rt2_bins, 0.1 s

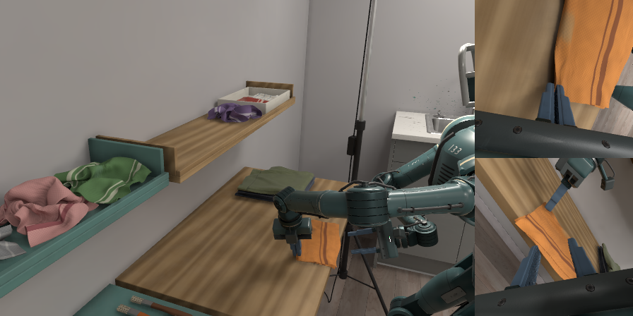R 349 108 855, 94 19 -29, 33 -35 88, 43. L 507 181 825, -12 -29 -95, -97 -16 17, 3. Base. Camera 249 1229 1509, 38 -86 -33, -91 -41 1

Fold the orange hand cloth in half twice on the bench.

0 125 133 125 118 121 132 155 128 128 128 128 128 128 243 128 128 128
